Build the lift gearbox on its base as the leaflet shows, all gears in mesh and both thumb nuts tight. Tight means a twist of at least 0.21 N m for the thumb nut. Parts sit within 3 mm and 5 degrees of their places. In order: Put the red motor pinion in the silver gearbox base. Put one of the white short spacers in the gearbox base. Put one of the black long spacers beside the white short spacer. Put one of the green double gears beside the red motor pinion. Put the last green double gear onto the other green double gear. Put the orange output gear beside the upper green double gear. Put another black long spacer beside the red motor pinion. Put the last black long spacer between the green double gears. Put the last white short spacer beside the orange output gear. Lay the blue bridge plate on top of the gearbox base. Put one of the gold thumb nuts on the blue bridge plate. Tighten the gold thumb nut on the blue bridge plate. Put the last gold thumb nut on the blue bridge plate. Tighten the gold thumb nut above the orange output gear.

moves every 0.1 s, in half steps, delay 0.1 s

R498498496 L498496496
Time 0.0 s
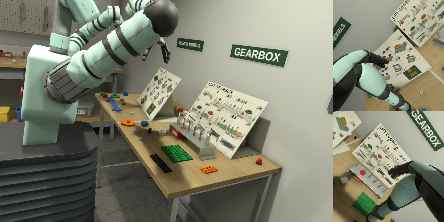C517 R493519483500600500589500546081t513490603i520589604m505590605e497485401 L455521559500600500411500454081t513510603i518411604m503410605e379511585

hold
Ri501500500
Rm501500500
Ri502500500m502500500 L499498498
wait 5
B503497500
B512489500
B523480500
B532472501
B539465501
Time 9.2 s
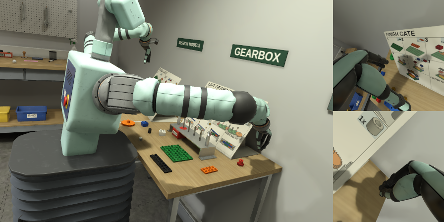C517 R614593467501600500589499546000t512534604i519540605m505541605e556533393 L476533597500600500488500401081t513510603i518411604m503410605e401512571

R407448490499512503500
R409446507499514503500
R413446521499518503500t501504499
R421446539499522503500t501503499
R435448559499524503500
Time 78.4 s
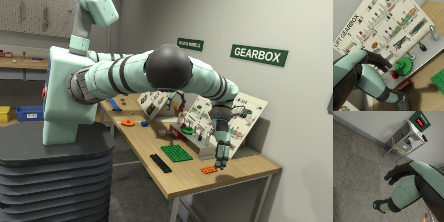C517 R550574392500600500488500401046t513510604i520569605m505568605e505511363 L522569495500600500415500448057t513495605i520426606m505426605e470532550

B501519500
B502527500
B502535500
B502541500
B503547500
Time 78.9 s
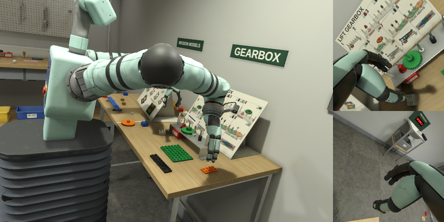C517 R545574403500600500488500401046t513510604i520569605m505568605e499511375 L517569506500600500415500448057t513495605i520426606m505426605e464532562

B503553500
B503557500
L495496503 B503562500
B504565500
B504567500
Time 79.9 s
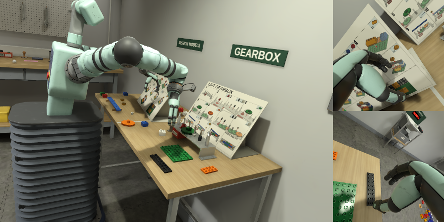C517 R517574466500600500488500401046t513510604i520569605m505568605e471511437 L488569568500600500415500448057t513495605i520426606m505426605e436531624

B504561500
B504557500
B503552500
R499498498 B502546500
B502540500
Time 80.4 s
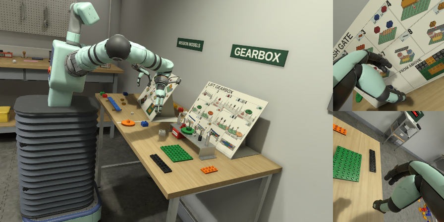C517 R503574496500600500488500401046t513510604i520569605m505568605e457511467 L474569599500600500415500448057t513495605i520426606m505426605e422531654

B502534500
B501526500
B501518500
B501510500
hold
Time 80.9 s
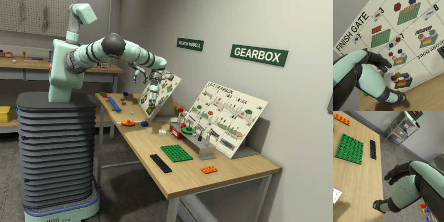C517 R495574512500600500488500401046t513510604i520569605m505568605e450511482 L466569615500600500415500448057t513495605i520426606m505426605e415531669

hold
hold
hold
hold
hold
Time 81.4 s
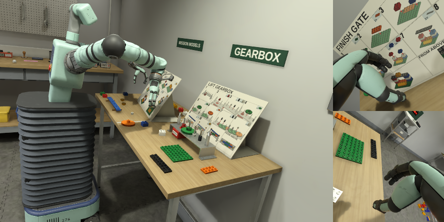C517 R496574512500600500487500401046t513510604i520569605m505568605e450511483 L467569614500600500415500448057t513495605i520426606m505426605e415531670

hold
hold
L499492522500508500500
L500488548500516500500
L502486570500522500500
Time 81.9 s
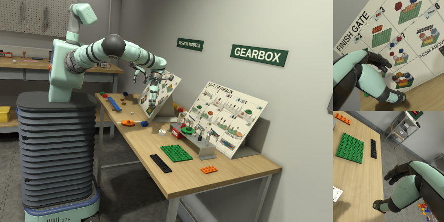C517 R496574512500600500488500401046t513510604i520569605m505568605e450511483 L467569617500600500413500450057t513495605i520426606m505426605e414532672

L502484585500528500500
L500486595499532498500e446556569
L495492599500534500500e438558566
L487502601500534500500e432552563
L480508600500534500500e427548556
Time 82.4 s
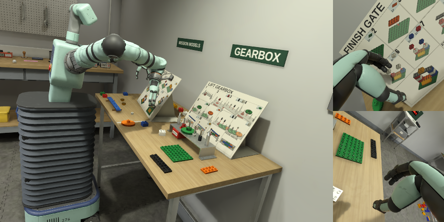C517 R496574512500600500488500401046t513510604i520569605m505568605e450511483 L468566640500600500403500475057t513495605i520426606m505426605e401545691

L476518600502534499500e425548548
L476526600502532499500e426546539
L481536597500532500500e435546526
L490542593500532500500
L500550590502530499500
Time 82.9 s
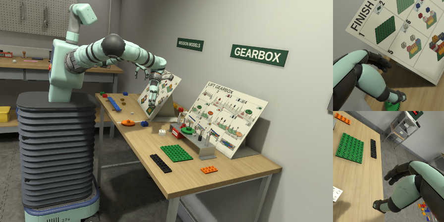C517 R495574512500600500488500401046t513510604i520569605m505568605e450511483 L463573668500600499400500507057t513495605i520426606m505426605e380557703

L507554587502530499500
L516558581503528501500
L523560573502524499500
L530558555502520499500
L537552536502514499500
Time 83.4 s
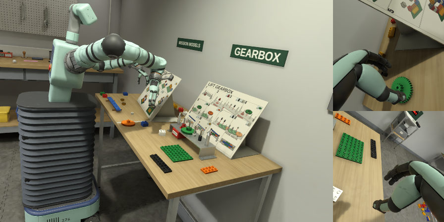C517 R495574512500600500488500401046t513510604i520569605m505568605e450511483 L466589691500600499406500534057t513495605i520426606m505426605e375566703

L533540518
L524526504504502498500
L513512499
hold
L497496499500500500500
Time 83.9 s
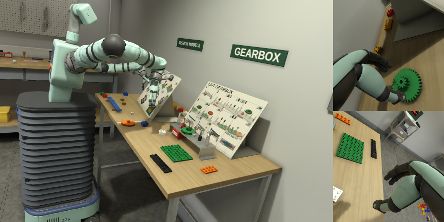C517 R496574512500600500488500401046t513510604i520569605m505568605e450511483 L474599697500600500408500540057t513495605i520426606m505426605e383568698

L497496499
hold
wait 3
L499496498
hold
hold
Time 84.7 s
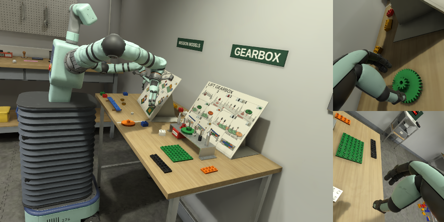C517 R495574512500600500488500401046t513510604i520569605m505568605e450511483 L474599696500600500408500540057t513495605i520426606m505426605e383568697

hold
L497502499500502500500t500496500i500504500m500505500
L497508499500504500500
L498516501502504499500
L500522500502504499500t500496500i500504500m501505500
L497524499500504500500i500504500m501505500
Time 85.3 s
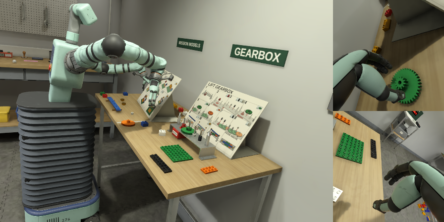C517 R495574512500600500488500401046t513510604i520569605m505568605e450511483 L475602696500600500409500542050t513492605i520430606m505430605e383569697

L497522499500504500500t500496500i500504500m500505500
L497516499t499496500i500505500m500505500
L497510499t499496500i500505500m500505500
Lt500496500i500506500m500505500
Lt500496500i500506500m500505500
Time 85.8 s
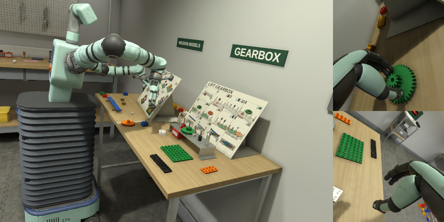C517 R495574512500600500488500401046t513510604i520569605m505568605e450511483 L475608696500600500411500545038t513487605i520436606m505437605e384572695

L498498501500502500500t500495500i500506500m500505500
Lt500495500i500506500m500505500
Lt500495500i500506500m500505500
Lt500495500i500506500m500505500
Lt500499500i500506500m500503500
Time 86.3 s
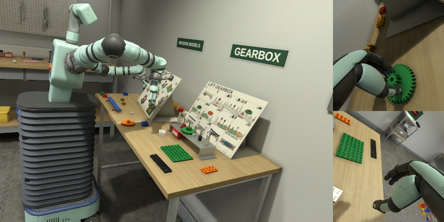C517 R496574512500600500488500401046t513510604i520569605m505568605e450511483 L475608696500600500411500545024t513481605i520445606m505445606e384572695

L496496500t500494499i500503499m500502499
Lt501488497i499504498m500504498
L497496499499498498500t501483495i499505497m500506497
L497486499t501485496
L497472499500500500500t501485496i499508498m499508497
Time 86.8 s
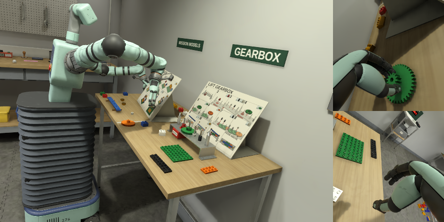C517 R496574512500600500488500401046t513510604i520569605m505568605e450511483 L475608696500600500411500545020t513479605i520447605m506446605e384572695

L497456499
L495442498
L481436491
L466436478
L452442458500498500500
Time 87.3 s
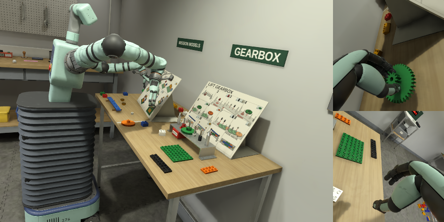C517 R496574512500600500488500401046t513510604i520569605m505568605e450511483 L473596695500600501411500545019t513478604i520447606m504447605e382567698

L444452440
L443464425498496501500e467504513
L450474415496496502500
L465474410498496501500
L478474406498494501500
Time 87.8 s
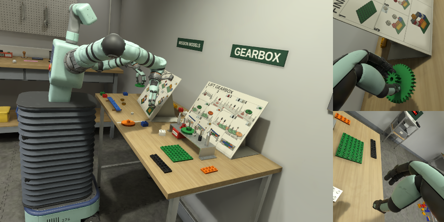C517 R495574512500600500488500401046t513510604i520569605m505568605e450511483 L460584678501600501409500542019t513478604i520447606m504447605e372566704

L480472405498494501500
L477472407498494501500
L470476417498494501500
L468480431498496501500
L474486448498498501500e519496493
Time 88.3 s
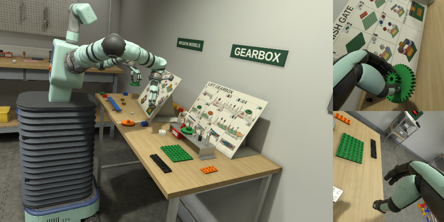C517 R496574512500600500488500401046t513510604i520569605m505568605e450511483 L453578653501600501407500536019t513478604i520447606m504447605e378562703

L480490465
L488494484
hold
hold
L498496501
B500496500
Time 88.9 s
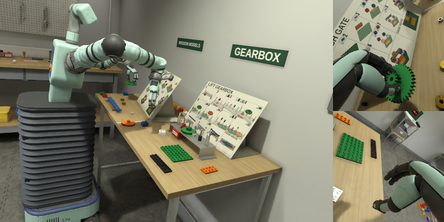C517 R496574512500600500488500401046t513510604i520569605m505568605e450511483 L449576645500600500406500535019t513478604i520447606m504447605e380560702

B499490500
B498483500
B498475500
B498468500
B497461501
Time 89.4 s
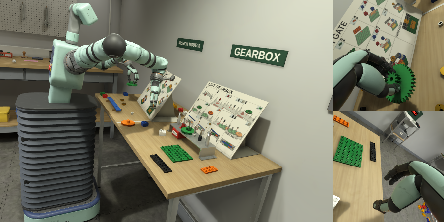C517 R498574506500600500488500401046t513510604i520569605m505568605e452511476 L452576639500600500406500535019t513478604i520447606m504447605e383560696

Li498509497m501507497 B496455501
B496450500
B496446500
B495441500
R499498498 B494437500
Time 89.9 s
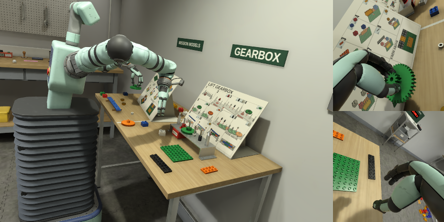C517 R508574482500600500488500401046t513510604i520569605m505568605e463511453 L462576615500600500406500535019t513478604i520447605m505447605e393560672

B495434501
B495432501
B494431500
B494430500
B494431501
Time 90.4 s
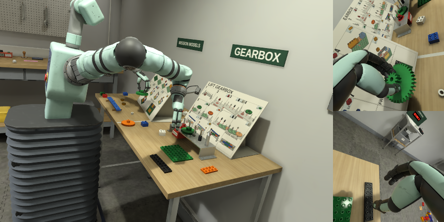C517 R523574448500600500488500401046t513510604i520569605m505568605e478511419 L477576581500600500406500535019t513478604i520447605m505447605e408560638

B494432501
B495433500
B495436500
B495439501
B496443501
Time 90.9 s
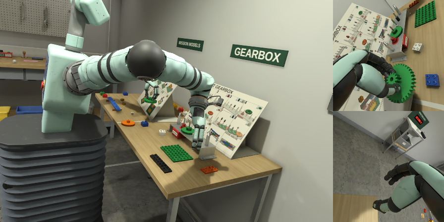C517 R539574413500600500488500401046t513510604i520569605m505568605e493511384 L492576546500600501406500535019t513478604i520447605m505447605e422560603

B496448500
B496454500
B496459500
B497465500
B498472500
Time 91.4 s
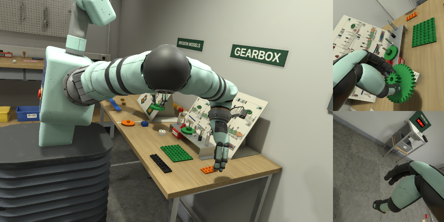C517 R550574388500600500488500401046t513510604i520569605m505568605e504511359 L503576520500600501406500535019t513478604i520447605m505447605e433560577

B498479500
B499486500
B500494500
hold
hold
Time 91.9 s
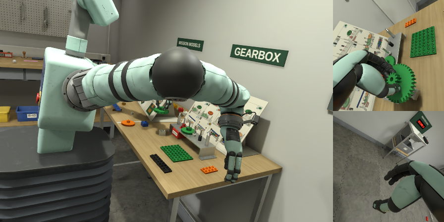C517 R554574378500600500488500401046t513510604i520569605m505568605e508511349 L507576510500600501406500535019t513478604i520447605m505447605e437561568

hold
hold
L519494489500498500500
L541492483
L558488477500496500500
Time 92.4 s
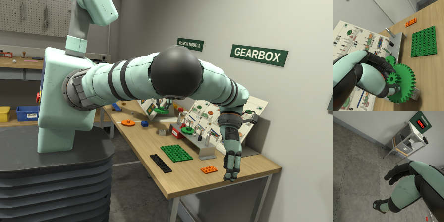C517 R554574379500600500488500401046t513510604i520569605m505568605e508511349 L509576510500600500406500534019t513478604i520447605m505447605e439560567

L570486474500494500500
L581484471499494498500
L587484468501494497500
L590484465501494497500
L588486466500494496500
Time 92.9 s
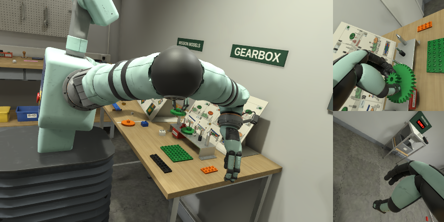C517 R554574379500600500488500401046t513510604i520569605m505568605e508511349 L530573503499600500404499529019t513478604i520447605m505447605e456556555

L575500472500494496500
L557514480501494497500
L532524487
L511526495
L500516500
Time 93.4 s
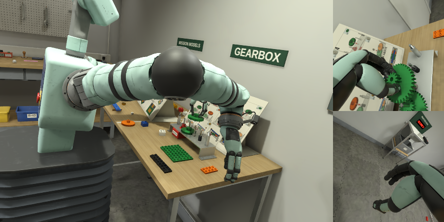C517 R554574379500600500488500401046t513510604i520569605m505568605e508511349 L548575496499600501403499525019t513478604i520447605m505447605e467554541

hold
L496498500499500498500
hold
hold
L500498500
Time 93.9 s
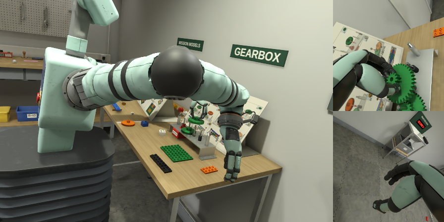C517 R554574379500600500488500401046t513510604i520569605m505568605e508511349 L549578496500600500403500525019t513478604i520447605m505447605e467556541

L502502499
L500504500
L496506502
L496508502
L496508500
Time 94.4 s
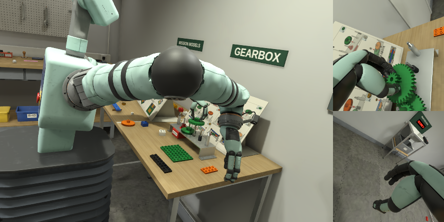C517 R554574379500600500488500401046t513510604i520569605m505568605e508511349 L549580496500600500403500525019t513478604i520447605m505447605e467556541

L496508500498500501500
L498506501
L498506501
L496508500
L496508500
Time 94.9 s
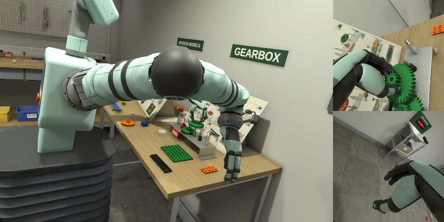C517 R554574379500600500488500401046t513510604i520569605m505568605e508511349 L549583496500600500403500525019t513478604i520447605m505447605e467558540

L497508499
L497508499
L496506500
L496506500
L498508501
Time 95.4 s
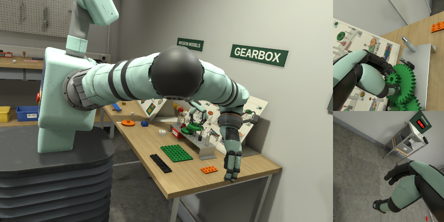C517 R554574379500600500488500401046t513510604i520569605m505568605e508511349 L549586496500600500403500525019t512478604i520447605m505447605e466560540

L497508499t503486497i498509497m500506498
L496506500
L496506500
L497508499
L497508499
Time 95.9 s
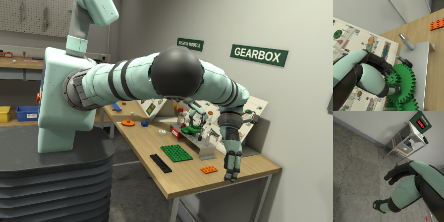C517 R554574379500600500488500401046t513510604i520569605m505568605e508511349 L549589496500600500403500525019t513478605i520448605m505447605e466562540

L496508500
L497508499
L497508499
L496508500
L497506499
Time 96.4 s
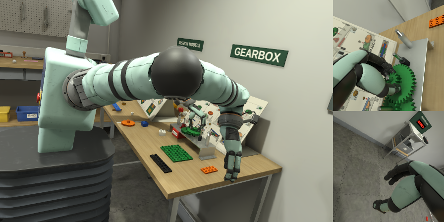C517 R554574379500600500488500401046t513510604i520569605m505568605e508511349 L549592496500600500403500525019t513479605i520448605m505447605e465563540

L497502499
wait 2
Lt501493498i499504499m500503499
Lt500499500i500501500m500501500
Lt500501500i500499500m500499500
Lt500501500i500498500m500498500
L496486502t500502500i500497500m500498500
